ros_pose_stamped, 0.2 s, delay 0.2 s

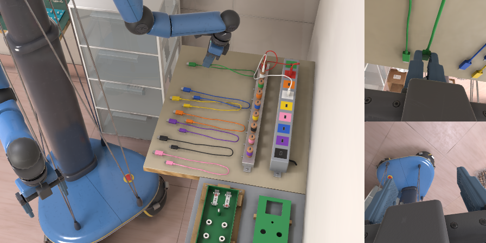R 441 -262 221, 0 0 -100, 0 -100 0, 94. L 183 520 60, -25 -23 -94, 66 -75 0, 11. Base. Camera 1222 -356 1387, -51 37 -78, 62 79 -3
right_pose: {position: {x: 0.4408, y: -0.2616, z: 0.2213}, orientation: {x: 1.000, y: 0.000, z: 0.002, w: 0.000}}
right_gripper: {position: 0.0940}
left_pose: {position: {x: 0.1830, y: 0.5203, z: 0.0604}, orientation: {x: 0.922, y: 0.346, z: -0.161, w: 0.063}}
left_gripper: {position: 0.0113}
base: {forward: 0.0000, left: 0.0000, turn_left: 0.000}

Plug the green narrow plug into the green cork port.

right_pose: {position: {x: 0.4410, y: -0.2614, z: 0.2213}, orientation: {x: 1.000, y: 0.000, z: 0.002, w: 0.000}}
left_pose: {position: {x: 0.2431, y: 0.5457, z: 0.1035}, orientation: {x: 0.938, y: 0.346, z: 0.030, w: -0.006}}
left_gripper: {position: 0.0000}
base: {forward: 0.0000, left: -0.0001, turn_left: 0.000}
